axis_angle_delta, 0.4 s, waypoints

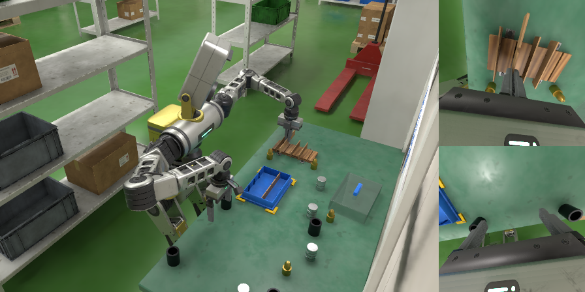R 291 -201 142, 0 0 -100, 0 -100 0, 110. L 303 445 79, 0 1 -100, 100 -1 0, 2. Base. Camera 758 -1018 1059, -41 71 -57, 86 51 1

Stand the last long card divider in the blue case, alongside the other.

right position: 0.0 0.0 0.0
left position: 0.5 -16.4 2.7; rotation: -0.95 0.32 -0.01 1.2; gripper: 0.0
base: 0.0 0.0 0.0
